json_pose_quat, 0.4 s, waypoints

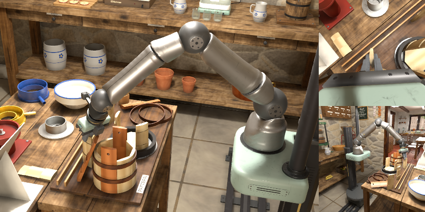R 672 125 139, 37 -26 -89, -58 -81 0, 11. Base. Camera 187 1356 1042, 15 -85 -50, -98 -20 4
{"arm": {"position": [0.672, 0.125, 0.139], "rotation": [0.070, 0.926, -0.296, 0.222], "gripper": 0.011}, "base": [0.000, 0.000, 0.000]}

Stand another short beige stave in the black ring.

{"arm": {"position": [0.673, 0.125, 0.146], "rotation": [0.071, 0.926, -0.297, 0.221], "gripper": 0.000}}
